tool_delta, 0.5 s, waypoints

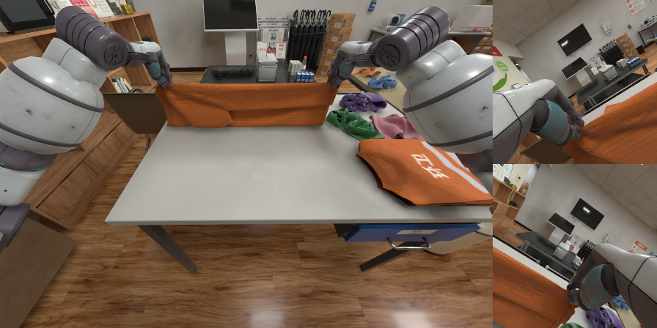R 312 212 620, 0 89 45, 0 -45 89, 0, tips 22 47 154, 31 64 155, 5 60 152. L -290 213 619, 0 90 44, 0 44 -90, 0, tips 20 -49 154, 34 -63 154, 6 -66 155. Base. Head 0 46. Camera 1218, 0 72 70, 100 0 0

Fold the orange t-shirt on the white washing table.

R500449513499500500500t503530488i498479491m501495497 L500551512501500500500t505470488i495517492m501510495 B500500500
